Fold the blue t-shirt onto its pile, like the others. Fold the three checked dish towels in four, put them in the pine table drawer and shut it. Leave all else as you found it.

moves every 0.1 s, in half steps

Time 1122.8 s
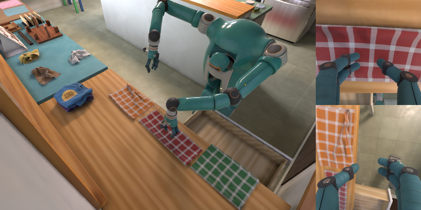C547 R486703520489599489559515580039t500472646i512528647m488528647e509626596 L515738411497600497434500575035t500526646i512474647m488475646e591671420

hold
L500502500
L500504500
L500506500
L499508499
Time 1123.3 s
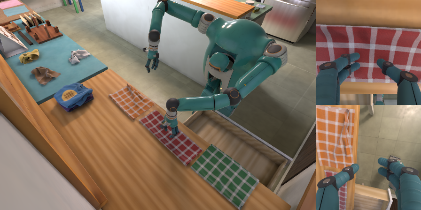C547 R486703520489599489559515580039t500472646i512528647m488528647e509626596 L515739411496600497434500575035t500526646i512474647m488475646e591671420

L499508499
L500506500
L500506500
L500508500
L500508500t500497499i500502499m500501500
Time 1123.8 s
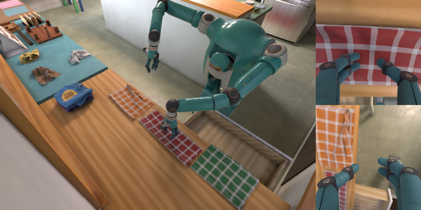C547 R486703520489599489559515580039t500472646i512528647m488528647e509626596 L515741411496600497434500575035t500526646i512474647m488475646e590672421

L500506500t500491498i500507499m500506499
L500504500t500498500i500501500m500501500
Lt500491497i500508498m500508498
L499504499t500501501i500501501m500501501
L499506499t500493498i500506499m500505499
